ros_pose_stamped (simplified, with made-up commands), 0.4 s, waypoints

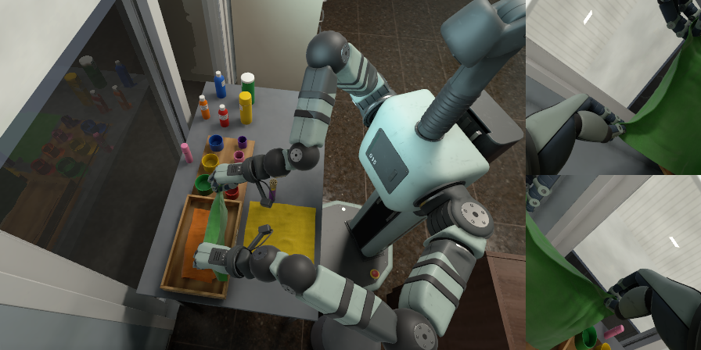R 571 -77 255, 32 -12 -94, 88 -34 34, 0, tips 13 39 102, 17 47 105, 3 47 104, -11 43 103. L 647 95 256, 30 -17 -94, -82 45 -34, 0, tips 13 -34 105, 18 -42 105, 5 -38 105, -10 -38 102. Base. Camera 577 305 971, -16 -47 -87, -96 29 1
right_pose: {position: {x: 0.5715, y: -0.0769, z: 0.2551}, orientation: {x: 0.813, y: 0.557, z: 0.097, w: 0.142}}
right_gripper: {position: 0.0000}
right_thumb: {thumb_x: 0.0126, thumb_y: 0.0393, thumb_z: 0.1016}
right_index: {index_x: 0.0168, index_y: 0.0471, index_z: 0.1049}
right_middle: {middle_x: 0.0032, middle_y: 0.0470, middle_z: 0.1037}
right_ring: {ring_x: -0.0107, ring_y: 0.0430, ring_z: 0.1025}
left_pose: {position: {x: 0.6465, y: 0.0948, z: 0.2561}, orientation: {x: -0.501, y: 0.848, z: -0.153, w: 0.084}}
left_gripper: {position: 0.0000}
left_thumb: {thumb_x: 0.0134, thumb_y: -0.0344, thumb_z: 0.1047}
left_index: {index_x: 0.0176, index_y: -0.0419, index_z: 0.1054}
left_middle: {middle_x: 0.0052, middle_y: -0.0384, middle_z: 0.1052}
left_ring: {ring_x: -0.0104, ring_y: -0.0380, ring_z: 0.1021}
base: {forward: 0.0000, left: 0.0000, turn_left: 0.000}

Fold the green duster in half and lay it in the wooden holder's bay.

right_pose: {position: {x: 0.5788, y: -0.0806, z: 0.2276}, orientation: {x: 0.812, y: 0.556, z: 0.097, w: 0.146}}
right_thumb: {thumb_x: 0.0148, thumb_y: 0.0502, thumb_z: 0.0966}
right_index: {index_x: 0.0165, index_y: 0.0365, index_z: 0.1006}
right_middle: {middle_x: 0.0036, middle_y: 0.0452, middle_z: 0.1027}
left_pose: {position: {x: 0.6547, y: 0.0916, z: 0.2288}, orientation: {x: -0.501, y: 0.847, z: -0.154, w: 0.085}}
left_thumb: {thumb_x: 0.0147, thumb_y: -0.0558, thumb_z: 0.0946}
left_index: {index_x: 0.0161, index_y: -0.0275, index_z: 0.0993}
left_middle: {middle_x: 0.0043, middle_y: -0.0323, middle_z: 0.1016}
left_ring: {ring_x: -0.0104, ring_y: -0.0379, ring_z: 0.1021}
